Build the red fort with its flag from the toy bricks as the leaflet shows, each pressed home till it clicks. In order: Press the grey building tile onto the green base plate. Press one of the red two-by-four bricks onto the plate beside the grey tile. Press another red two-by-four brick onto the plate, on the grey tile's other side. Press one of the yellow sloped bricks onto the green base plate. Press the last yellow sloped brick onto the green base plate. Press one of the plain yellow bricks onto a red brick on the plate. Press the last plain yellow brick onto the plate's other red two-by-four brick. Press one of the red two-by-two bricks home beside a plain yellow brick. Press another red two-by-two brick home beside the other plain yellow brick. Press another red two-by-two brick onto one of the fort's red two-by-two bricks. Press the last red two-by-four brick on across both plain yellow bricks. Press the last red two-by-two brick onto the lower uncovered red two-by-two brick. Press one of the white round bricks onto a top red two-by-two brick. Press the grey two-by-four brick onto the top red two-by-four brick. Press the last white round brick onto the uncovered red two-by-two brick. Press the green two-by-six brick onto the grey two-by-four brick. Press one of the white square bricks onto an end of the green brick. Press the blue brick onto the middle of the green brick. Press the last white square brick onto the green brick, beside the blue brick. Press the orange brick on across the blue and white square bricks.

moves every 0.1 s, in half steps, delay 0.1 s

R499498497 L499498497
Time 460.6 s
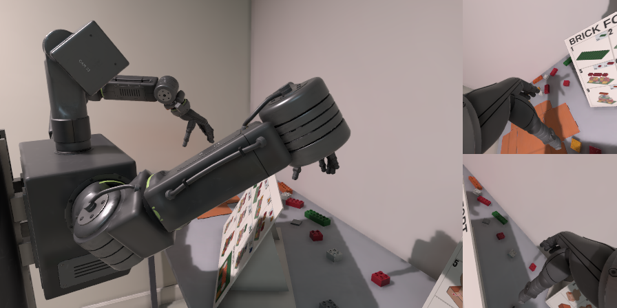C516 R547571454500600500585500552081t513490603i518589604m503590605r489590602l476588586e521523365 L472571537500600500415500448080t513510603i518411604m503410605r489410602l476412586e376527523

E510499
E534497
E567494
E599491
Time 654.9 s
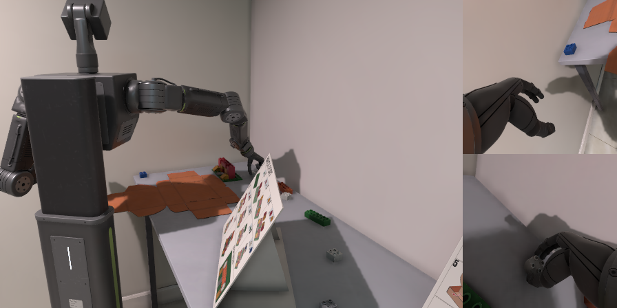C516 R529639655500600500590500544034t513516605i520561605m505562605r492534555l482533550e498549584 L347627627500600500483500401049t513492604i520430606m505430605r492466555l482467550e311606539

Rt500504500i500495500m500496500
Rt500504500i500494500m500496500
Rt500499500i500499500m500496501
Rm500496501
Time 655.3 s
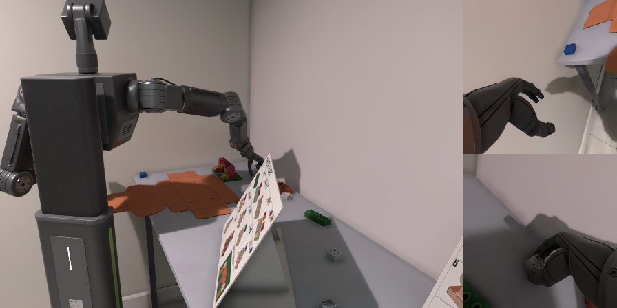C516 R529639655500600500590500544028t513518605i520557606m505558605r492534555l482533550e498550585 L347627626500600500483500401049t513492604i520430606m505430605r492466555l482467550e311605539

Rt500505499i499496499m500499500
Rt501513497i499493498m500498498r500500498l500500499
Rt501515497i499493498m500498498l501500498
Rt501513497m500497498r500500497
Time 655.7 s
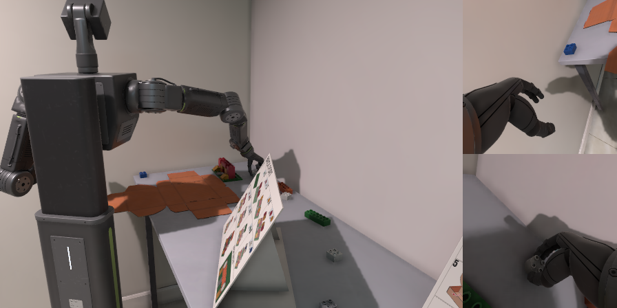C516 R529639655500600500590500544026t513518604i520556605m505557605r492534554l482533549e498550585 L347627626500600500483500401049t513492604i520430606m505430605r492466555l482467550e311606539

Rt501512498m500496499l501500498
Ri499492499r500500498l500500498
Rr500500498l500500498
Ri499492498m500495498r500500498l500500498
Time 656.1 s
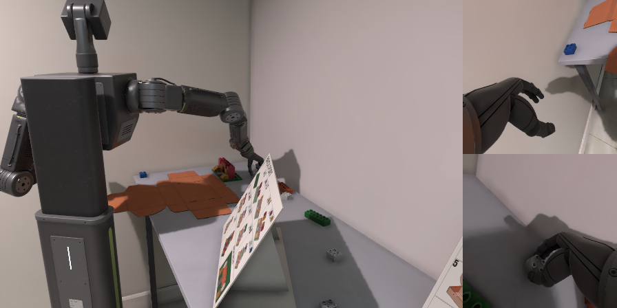C516 R529639655500600500590500544026t512519604i520557606m505558605r492534552l482533547e498550585 L347627626500600500483500401049t513492604i520430606m505430605r492466555l482467550e311606539

Rt502512497r500500498
R498494500t502513497r500500498l500501498
R498472498i499492498r500501498
R492442498500502500500t502514497r500501498l500501498
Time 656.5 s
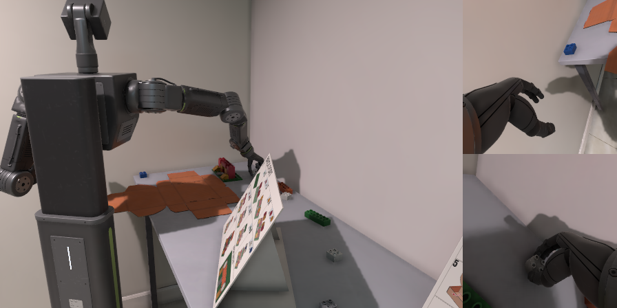C516 R529639655500600500590500544026t513519604i520556606m505557605r492534550l482534545e498550585 L347627626500600500483500401049t513492604i520430606m505430605r492466555l482467550e311606539

R472414491500504500500
R446402483500508500500r500501499l500501499
R417408474500510500500t502515496i498491497m500495498
R395422467500512500500t502516496m500494498e519454474
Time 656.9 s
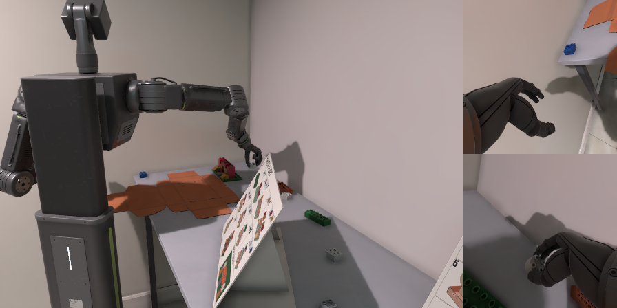C516 R524626654500600500591500541026t513519604i521556606m505557605r492535548l482535543e502543580 L347627626500600500483500401049t513492604i520430606m505430605r492466555l482467550e311605539

R381442465500512502500r500501499e508464490
R381460465498512502500
R403490472498510502500
R432514480
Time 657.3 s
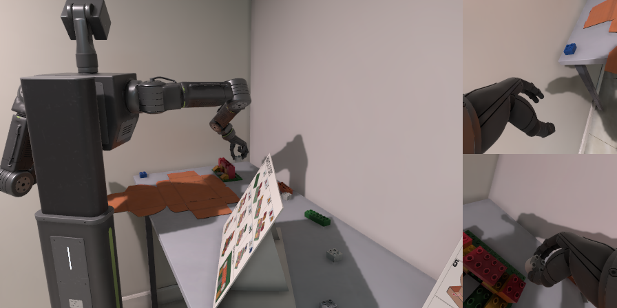C516 R506617649500600501594500535025t513519604i520556605m506557605r492536547l482535543e505536577 L347627626500600500483500401049t513492604i520430606m505430605r492466555l482467550e311606540

R464522489
hold
R494506496
hold
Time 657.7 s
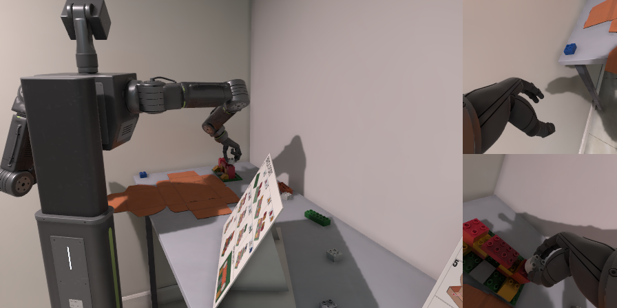C516 R500620647500600500594500533025t513519604i520557605m506557605r492536547l482535543e504537579 L347627627500600500483500401049t513492604i520430606m505430605r492466555l482467550e311606540

hold
hold
R496502498502506500500
R494508498502510500500
R494510498502510498500
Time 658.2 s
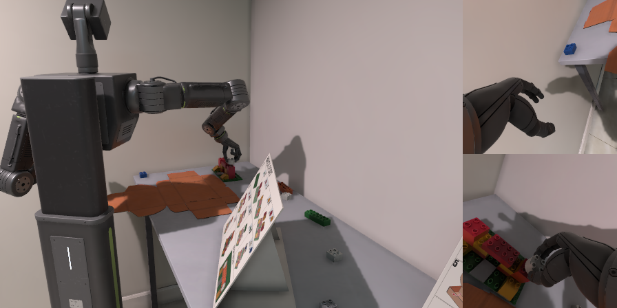C516 R500620647499600500595501533025t513519604i520557605m506557605r492536547l482535543e503537579 L347627626500600500483500401049t513492604i520430606m505430605r492466555l482467550e311606539

R496508498
R498506498
R498506498
R498506498
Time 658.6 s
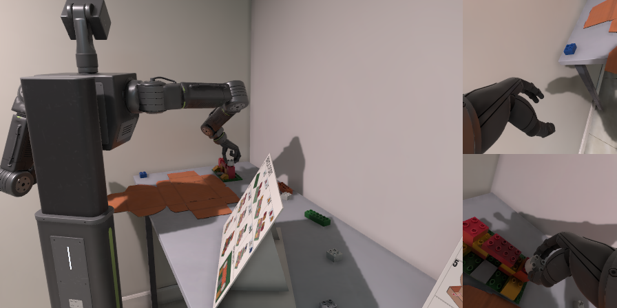C516 R500622647500600501596500529025t513519604i520557605m506557605r492536547l482535543e503538580 L347627627500600500483500401049t513492604i520430606m505430605r492466555l482467550e311606539

R498504498
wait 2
Rt501508499i499495499m500497499
Rt500499500i500499500m500499500
R500498498i500501500m500501500
Rt500499500i500502500m500502500
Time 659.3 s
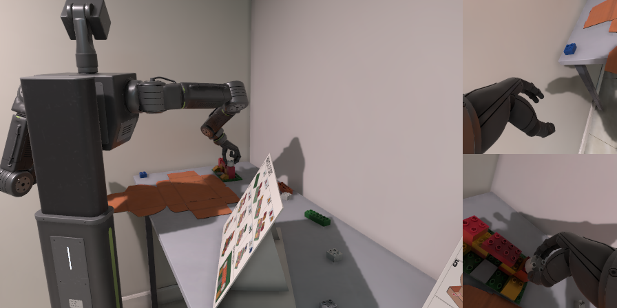C516 R499623647500600501596499528027t513517605i520557605m506557605r492536547l482535543e503539580 L347627626500600500483500401049t513492604i520430606m505430605r492466555l482467550e311606539

R498490498t500499500i500503500m500503500
R498482498t500498500i500503500m500503500
R498472498t500496500i500503500m500504500
R498468498t500504500i500496500m500498501r500498509l501498507
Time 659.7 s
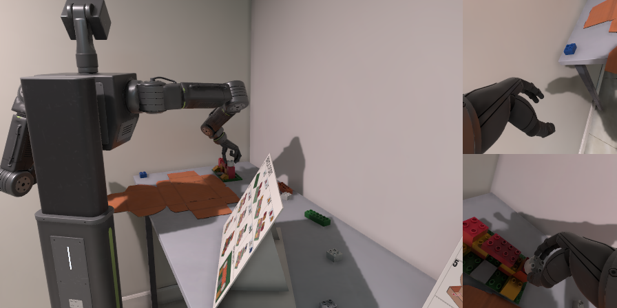C516 R500621647500600501596500529032t513516605i520560605m506561605r492536547l482535543e503538580 L347627627500600500483500401049t513492604i520430606m505430605r492466555l482467550e311606539

R498472498t500506500i500495500m500496501
R498480500498500500500i500494500
R498486500t500505500i500494500m500494500
R500490500t500505500i500494500m500494500
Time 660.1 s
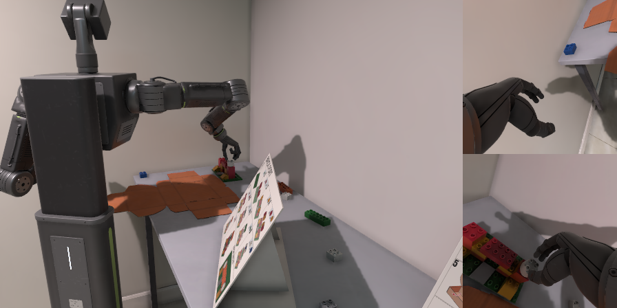C516 R499617647500600501596500529024t513520605i520555605m506558606r492534556l482533550e504537578 L347627626500600500483500401049t513492604i520430606m505430605r492466555l482467550e311606539

Ri500494500m500494500
Rt500504500i500494500m500494500
R498500498t500505500i500494500m500494500
R498502498t500505500i500494500m500494500
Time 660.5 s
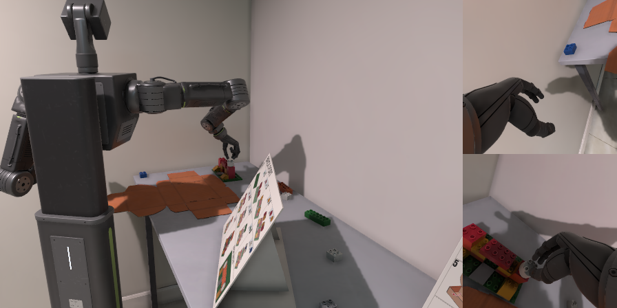C516 R500616647500600500596500528012t513525605i520548606m506550606r492534556l482533550e504536578 L347627626500600500483500401049t513492604i520430606m505430605r492466555l482467550e311606539

R498506498t500505500i500494500m500494500
R498506498t500505500m500494500
R498508498t500505500m500496499
R498508498t500505500
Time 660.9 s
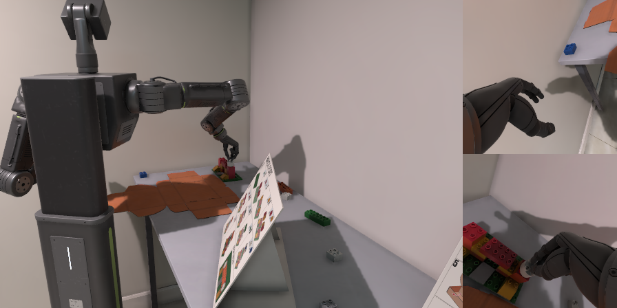C516 R500617647500600500596500528000t513531605i520542606m506543606r492534556l482533550e503537579 L347627626500600500483500401049t513492604i520430606m505430605r492466555l482467550e311606539

R498508498t500505500
R498510500t500505498i499497499m499497499r500500499
R498514498t501511496i498495498m499494498r500500498l500500498e494500512
R500518498t501513494i498493497m499493496r500500497e494502512
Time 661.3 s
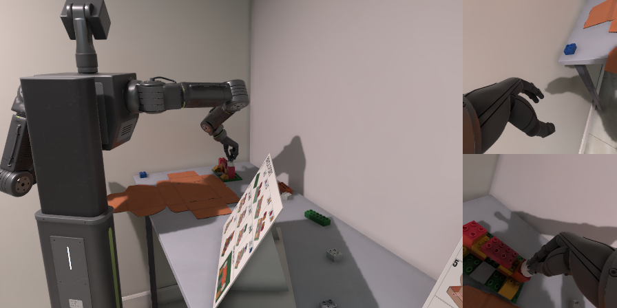C516 R499618647500600500596500528000t513534605i520542605m505542605r492534555l482533550e503537579 L347627626500600500483500401049t513492604i520430606m505430605r492466555l482467550e311606539

R500520498t502517492i497491496m499492495e496504506
R500520498r500500498l500500498
R500516498t502513495m500492497r500500498
Rt502507498i499496499m501495499r500500498l501500498
